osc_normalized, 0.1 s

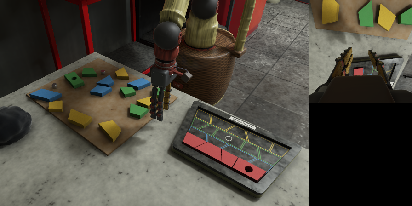R 582 191 102, 6 2 -100, -98 -17 -6, 57. Base. Camera 1138 609 709, -60 -49 -64, -65 76 2

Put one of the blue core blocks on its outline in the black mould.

[0.003, -0.148, 0.002, -0.001, 0.003, 0.031, 0.14, 0.000, 0.000, 0.000]
